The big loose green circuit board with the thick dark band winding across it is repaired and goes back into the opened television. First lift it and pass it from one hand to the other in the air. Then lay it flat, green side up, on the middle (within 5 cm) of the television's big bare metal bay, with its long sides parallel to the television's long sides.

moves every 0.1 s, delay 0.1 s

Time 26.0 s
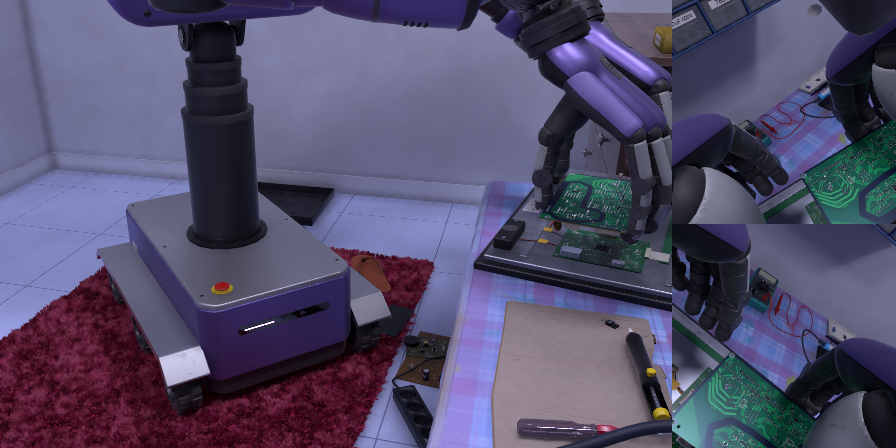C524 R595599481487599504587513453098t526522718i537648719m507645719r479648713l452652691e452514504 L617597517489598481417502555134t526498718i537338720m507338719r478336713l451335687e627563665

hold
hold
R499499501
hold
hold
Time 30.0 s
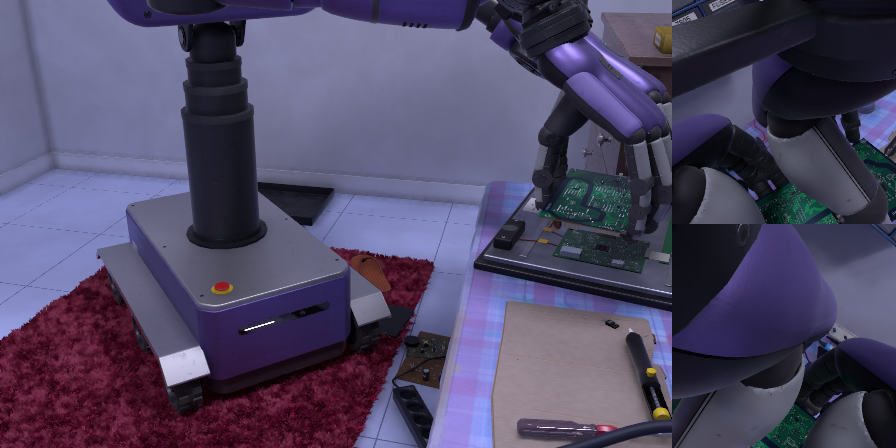C524 R595599481487599504588513454098t526522718i537649719m507645719r478648713l452652691e451515503 L605597496490598480417503556104t527481718i536348719m507353719r478355713l452354691e619567642

R499500501t500497500i500503500m500503500r500503500l501498501
Rt500497500i500504500m500505500r500505500l500502500
Rt500490500i500508500m500508500r500508500l500509498
Rt500487500i500509500m500510500r500509500l500512496
Ri500504500r500504500l500507498
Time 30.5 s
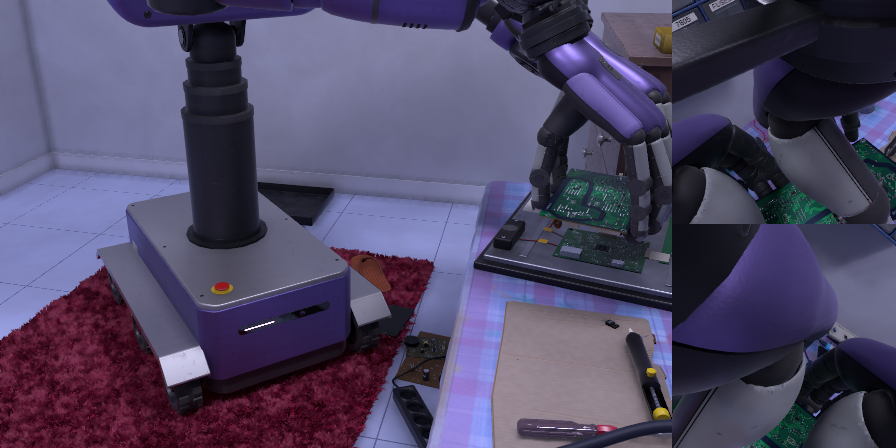C524 R595600481487599504588513454118t526511718i537658719m507654719r478658713l452661689e451515503 L605597496490598480417503556104t527481718i536348719m507353719r478355713l452354691e619567642

Rr500501500l499500500
Rl500498501
R499498500t500495500i500504500m500505500r500505500l500502499 L500500502
R500495497 L501500503
R498488492 L504499508
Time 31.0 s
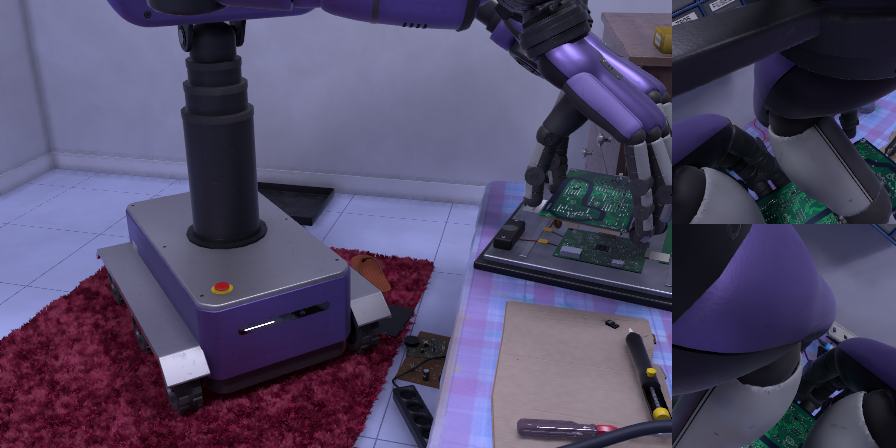C524 R595599480487599504588513454132t526503718i537661719m507661719r478663713l452664688e452514503 L605597497490598480417503555104t527481718i536348719m507353719r478355713l452354691e619567642

R493479485l500501500 L507499515
R487473477 L512499524
R482470471 L516499530
R480476468e495489494 L520500535e512493532
R481486469 L522500539e514490536
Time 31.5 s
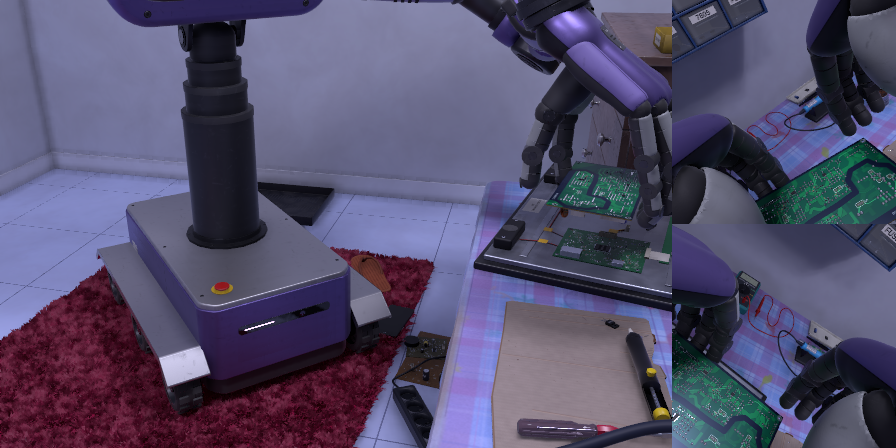C524 R587586466488599504588513454134t526502718i537662719m507662719r478663713l452665688e446508497 L613596511491597479417504556104t527481718i536348719m507353719r478355713l452354691e624566657

R484493474 L525499541e513489538
R488498482 L526500542e511488538
R493500490 L526500541e510486538
L526500541e509484537
L525501540502499500500e508482536
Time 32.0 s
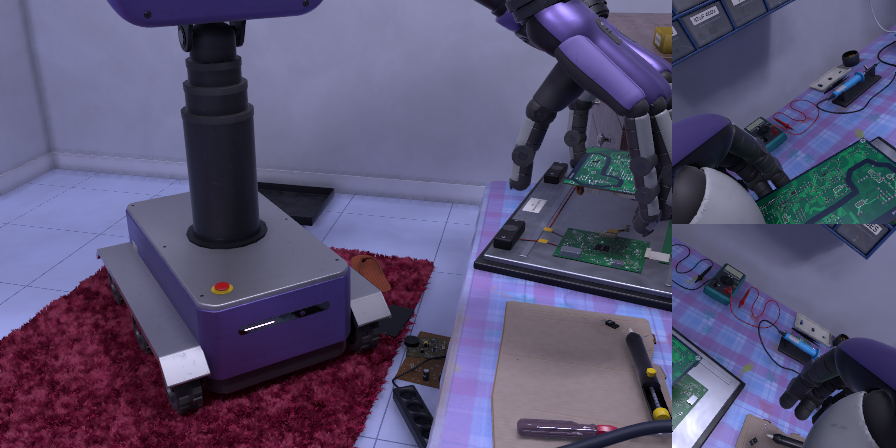C524 R583585459487599505588514454134t526502718i537662719m507662719r478663713l452665688e442508494 L625596531490597479417504556104t527481718i536348719m507353719r478355713l452354691e631558683

L525500540
L525503540
R499499501 L526509540
L525518538
L522524534
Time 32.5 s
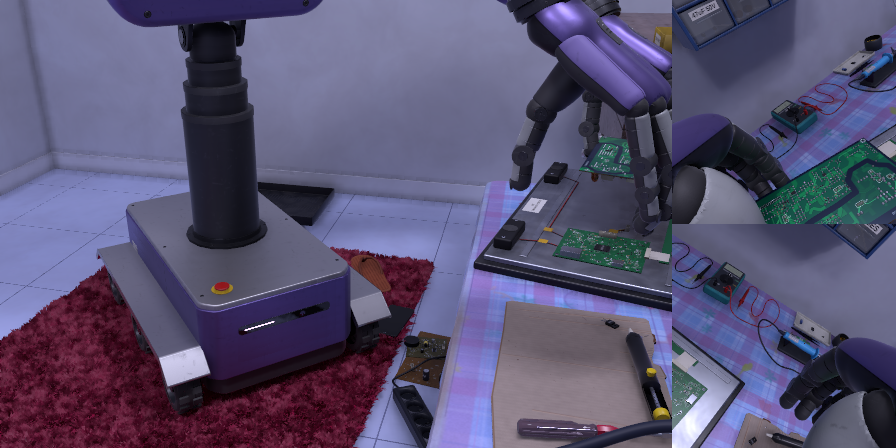C524 R584585458487599504588514454134t526502718i537662719m507662719r478663713l452665688e443507495 L640602553490598480417503556104t527481718i536348719m507353719r478355713l452354691e633543709

L516527527
L511526518
L506520510
R498500501 L502512505e500508492
L500504502e500509490
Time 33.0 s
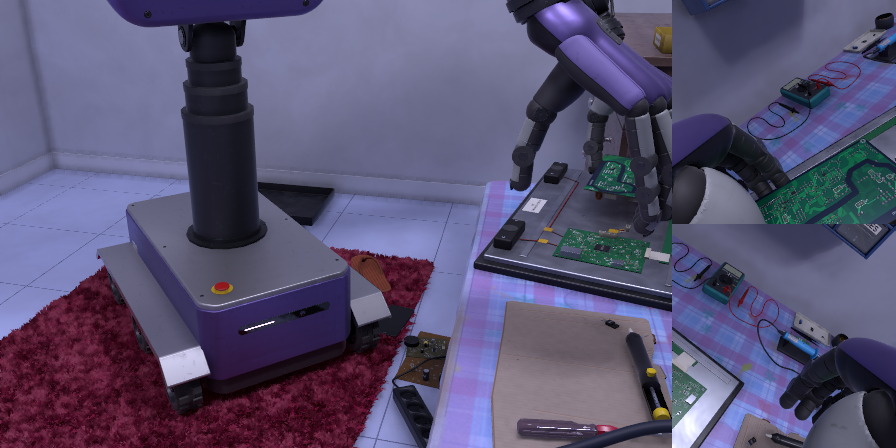C524 R584585458487599504588513454134t526502718i537662719m507662719r478663713l452665688e442507494 L644612559490598480417503556104t527481718i536348719m507353719r478355713l452354691e632537718

hold
hold
Lt500471497i501520500r500504499
hold
hold
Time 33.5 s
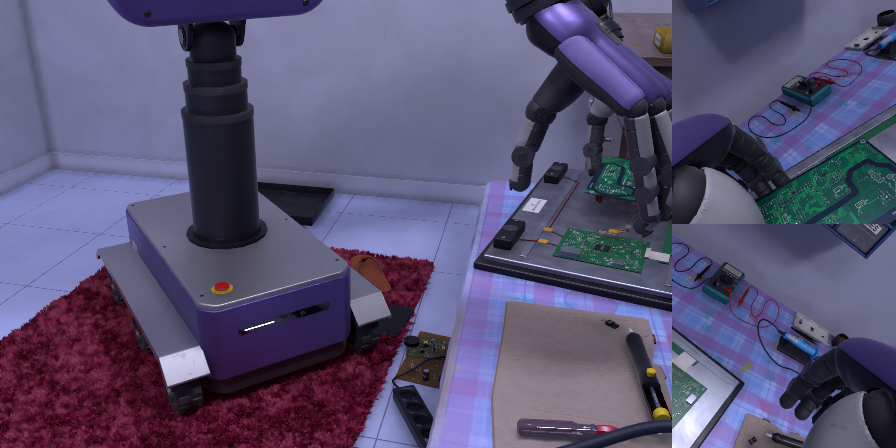C524 R583585458487599504588513454134t526502718i537662719m507662719r478663713l452665688e442507494 L644612559491598481417503555104t526482718i537349720m507354719r478356712l452354691e632538717

hold
R499499501
L500500501
hold
hold
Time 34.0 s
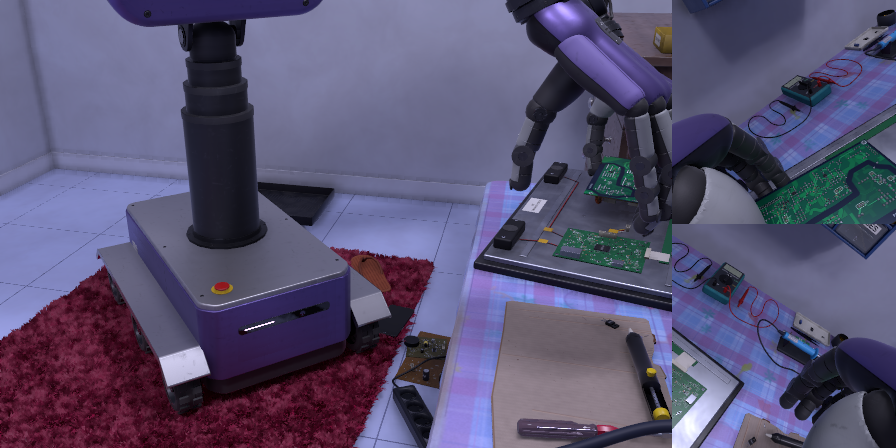C524 R583584458487599504588513454134t526502718i537662719m507662719r478663713l452665688e442507495 L644612559491598481417503555104t526482718i537349720m507354719r478356712l452354691e632538717

L499503501
L499507501499499501500
L498510500
L499509500500499501500t500477498i500515499m500507499r500503500
L499505501t500492500i500505500m500502500r500501500
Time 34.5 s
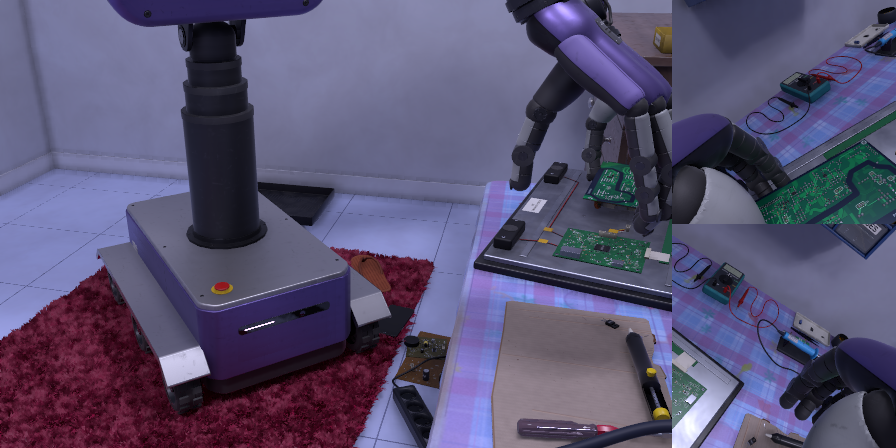C524 R583584458487599504588513454134t526502718i537662719m507662719r478663713l452665688e442507494 L643616559490598481416502554104t526482717i537349719m507354719r478356712l452354691e632540717

L500501501t500501500i500499500m500499500r500499500l500499500
Lt500502500i500498500m500498500r500498500l500497500
Lt500502500i500497500m500497500r500496500l500496500
Lt500503500i500496500m500496500r500495500l500496500
Lt500510500i500491500m500491500r500489500l501492500
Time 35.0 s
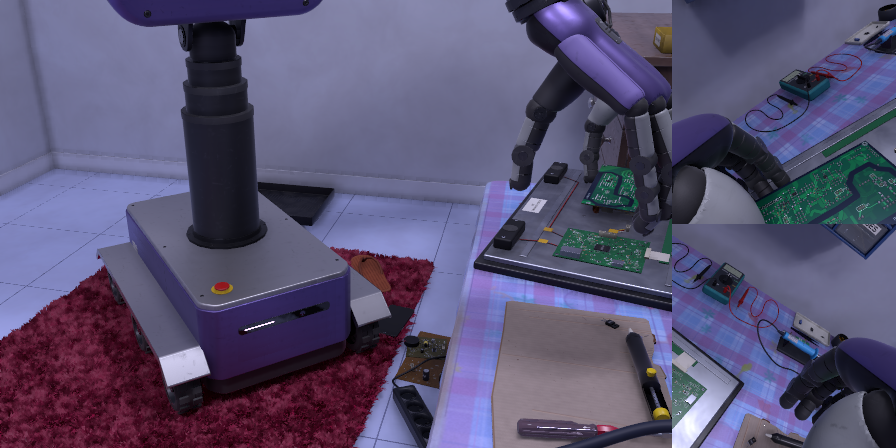C524 R583584458487599504588513454134t526502718i537662719m507662719r478663713l452665688e442507494 L643616559490598481416502554113t526486717i537345719m507350719r478351712l451349691e632540717

Lt501510500i500493500m500491500
Li500499500m500495500
Lt500501500i500504500l500496499
Lt500498500i500504500m500501500
hold
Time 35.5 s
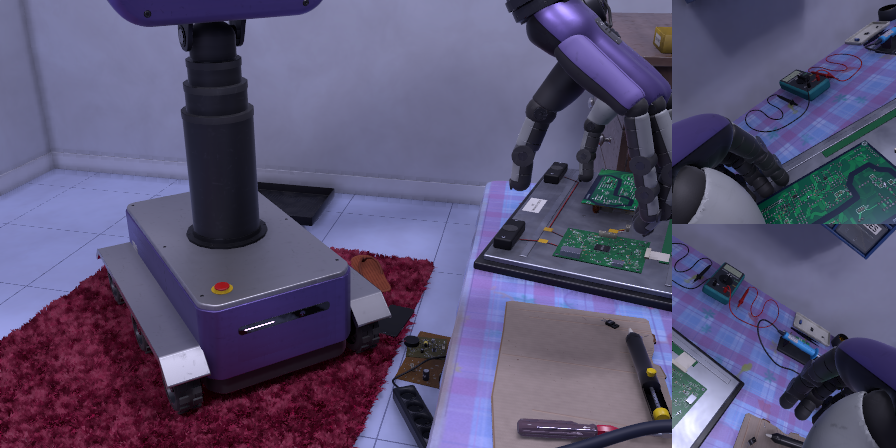C524 R583584458487599504588513454134t526502718i537662719m507662719r478663713l452665688e442507495 L644616559490598481416502554126t526495718i537342719m507342719r478342712l452340690e632540717

hold
hold
hold
hold
L500501501
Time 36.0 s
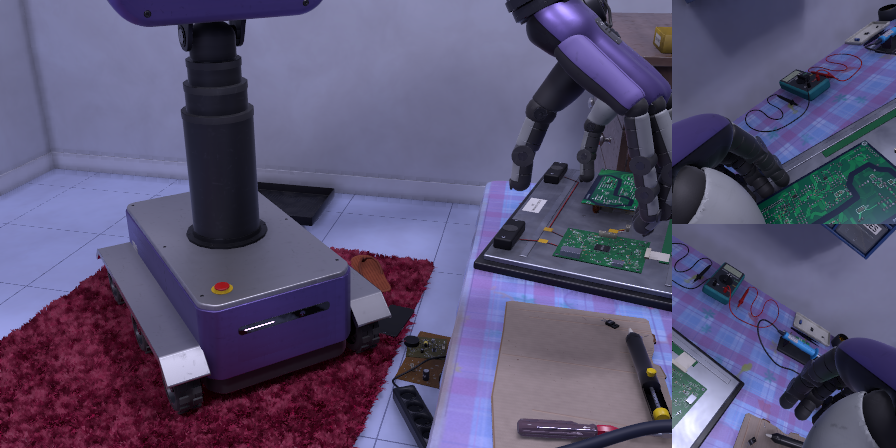C524 R583584458487599504588513454134t526502718i537662719m507662719r478663713l452665688e442507494 L644616559490598481416502554125t527494718i537342719m507342719r478342712l452339689e632540717

hold
hold
hold
hold
hold
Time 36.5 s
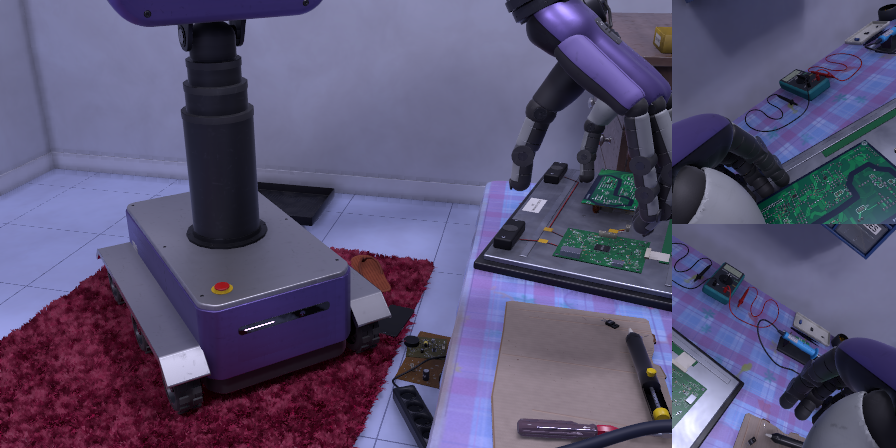C524 R583584458487599504588513454134t526502718i537662719m507662719r478663713l452665688e442507494 L644616559490598481416502554125t527494718i537342719m507342719r478342712l452339689e632540717

L500498501t500501500m500499500r500498500l500499500
L500493501t500504500i500496500m500496500r500495500l500496499
L500481501t500507500i500493500m500493500r500492500l500494498
L500468503
L499456509500500500500
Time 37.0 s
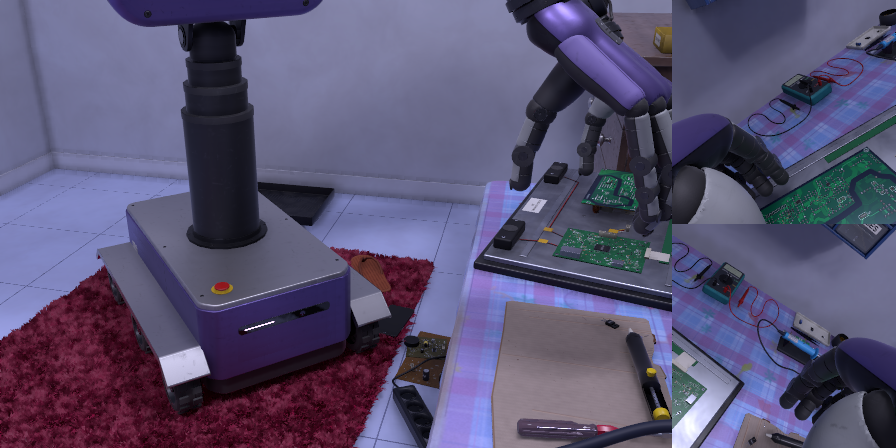C524 R583584458487599504588513454134t526502718i537662719m507662719r478663713l452665688e442507495 L644609559490598480416502554137t527500718i537336720m507336719r478335712l452333687e633537717

L498450515
L497454524
L496463529
L497477525
L499489516
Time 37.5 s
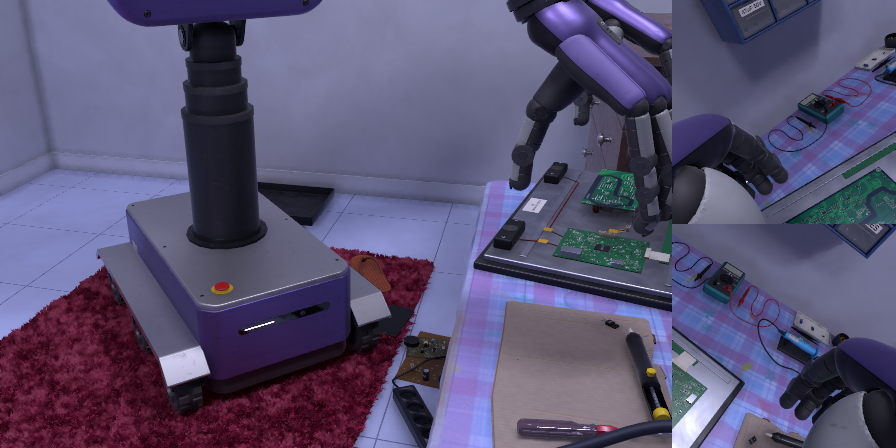C524 R583584458487599505588514454134t526502718i537662719m507662719r478663713l452665688e443507495 L642587569491597479416504554139t527501718i537335719m507336719r478334712l452334687e633512728

L501498508
hold
hold
hold
hold
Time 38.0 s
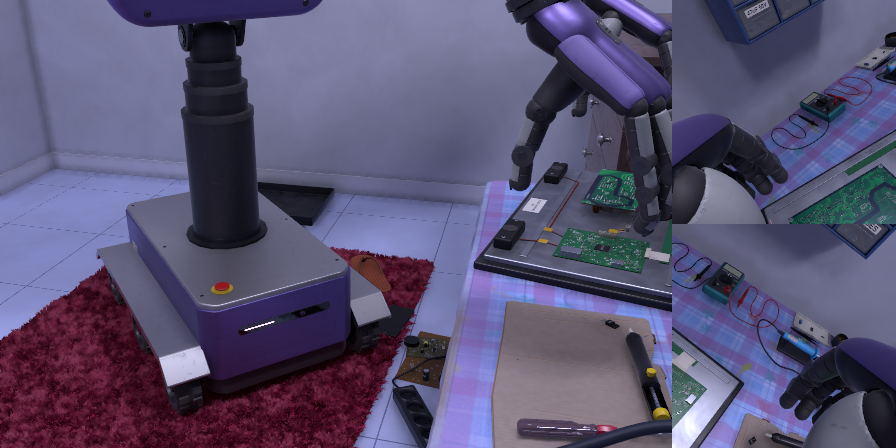C524 R583584458487599504588513454134t526502718i537662719m507662719r478663713l452665688e442507494 L642586571490598480416502554139t527501718i537335719m507336719r478334712l452334687e633510729

hold
L500501503
hold
L501500503
hold
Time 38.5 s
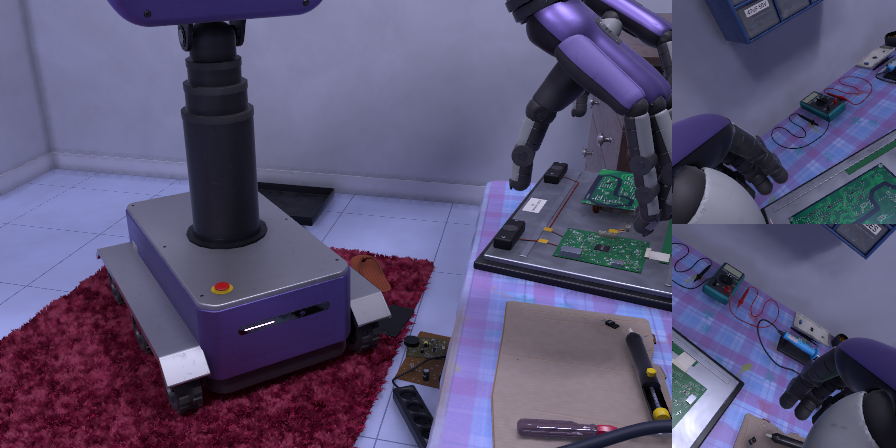C524 R583584458487599504588513454134t526502718i537662719m507662719r478663713l452665688e442507495 L642587571490598481416502554139t527501718i537335719m507336719r478334712l452334687e633509729

hold
L500501502
hold
hold
hold
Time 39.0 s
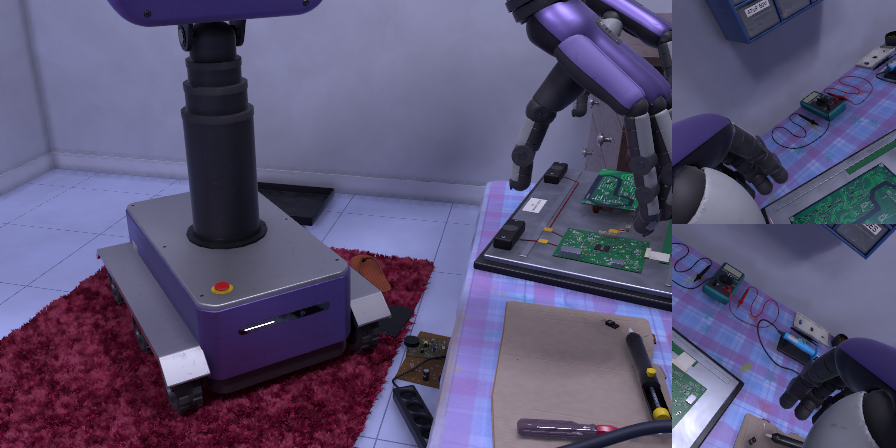C524 R583584458487599504588513454134t526502718i537662719m507662719r478663713l452665688e442507494 L642587572490598481416502554139t527501718i537335719m507336719r478334712l452334687e633509729

hold
hold
hold
hold
hold
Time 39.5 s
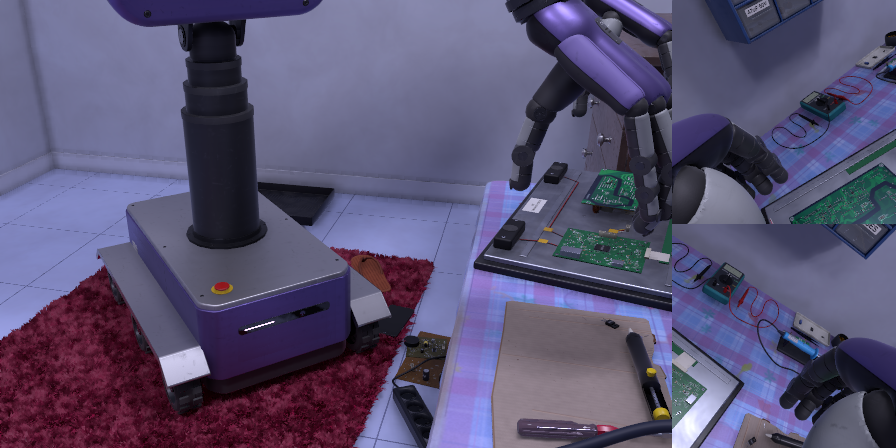C524 R583584458487599504588513454134t526502718i537662719m507662719r478663713l452665688e442507494 L642587572490598481416502554139t527501718i537335719m507336719r478334712l452334687e633509729

done
